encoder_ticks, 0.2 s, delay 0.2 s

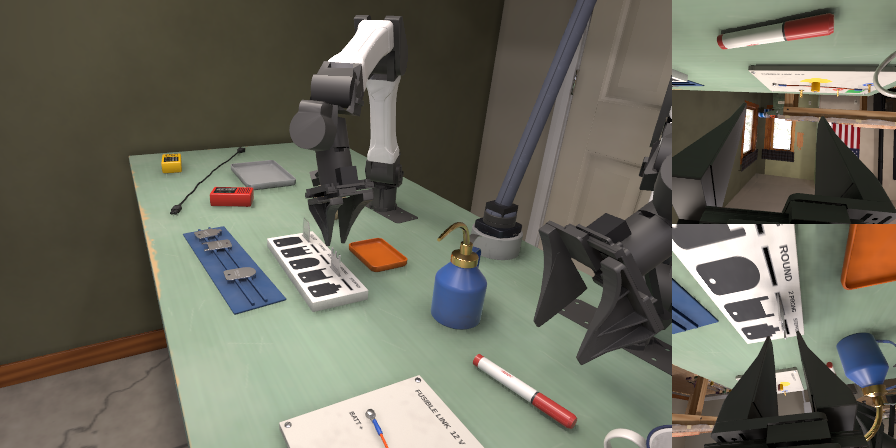R joints 35 15 97 52 73 -45, 357 -64 81, 5 40 -91, -99 13 0, 26. L joints -22 -47 149 31 59 -34, 290 320 104, 77 -25 -59, 38 92 10, 75. Camera 748 534 423, -50 -76 -40, -84 54 3
2449,2217,3149,2635,2874,1537,26,1799,1512,3749,2405,2718,1665,75

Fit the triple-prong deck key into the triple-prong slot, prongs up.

2454,2225,3137,2635,2880,1549,26,1799,1512,3749,2405,2718,1665,75
